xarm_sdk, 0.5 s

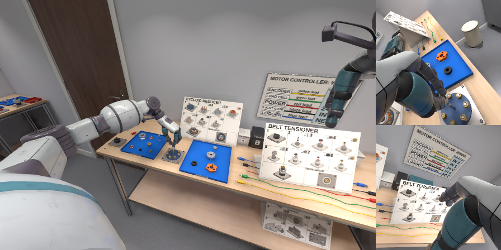R 694 0 483, 0 0 -100, 100 0 0, 119, tips 21 -13 152, 30 130 154, 6 130 155. L 615 588 111, 3 -3 -100, -41 91 -4, 0, tips 22 -47 152, 34 -68 154, 8 -67 154. Camera 154 59 664, 64 56 -53, 66 -75 0
right.set_servo_cartesian([693.7, -0.1, 482.7, 180.0, -0.1, 90.0])
right.set_gripper_position(850)
right.move_thumb(21.3, -13.5, 151.9)
right.move_index(30.0, 129.6, 153.6)
right.move_middle(5.7, 130.3, 154.5)
left.set_servo_cartesian([615.2, 587.6, 110.6, -177.9, 0.7, -155.8])
left.set_gripper_position(3)
left.move_thumb(21.9, -46.8, 152.4)
left.move_index(33.8, -67.9, 154.4)
left.move_middle(8.4, -67.4, 154.3)

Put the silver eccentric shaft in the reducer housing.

right.set_servo_cartesian([693.7, -0.1, 482.8, 180.0, -0.1, 90.1])
left.set_servo_cartesian([613.3, 589.2, 105.5, -178.1, -0.1, -156.9])
left.set_gripper_position(0)
left.move_thumb(20.9, -51.8, 151.4)
left.move_index(32.6, -63.2, 152.7)
left.move_middle(8.4, -65.4, 153.2)
